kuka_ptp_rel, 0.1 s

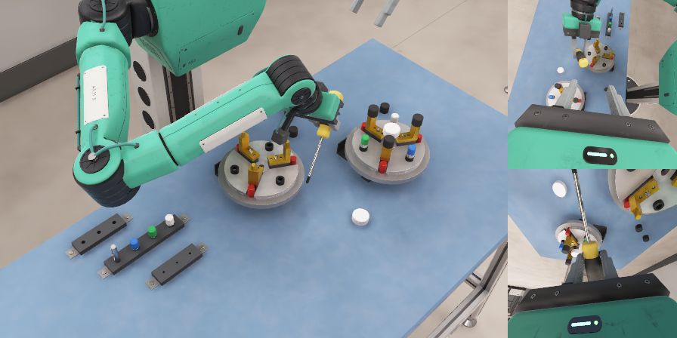R joints 81 35 -68 109 -83 77 -39, 537 -24 224, 1 54 -84, -93 -31 -20, 31. L joints 113 54 -82 112 -50 74 -27, 483 130 396, 0 -62 -78, -100 0 0, 56. Torso joints 623. Base. Camera 1135 -741 1116, -50 43 -75, 66 75 0

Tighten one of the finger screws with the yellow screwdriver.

R: PTP_REL {A1 0.24, A2 0.02, A3 1.08, A4 1.77, A5 0.65, A6 -1.75, A7 7.08}
R: GRIP(0.4)
L: PTP_REL {A1 -0.19, A2 -0.46, A3 0.20, A4 -0.24, A5 -0.01, A6 -0.75, A7 0.11}
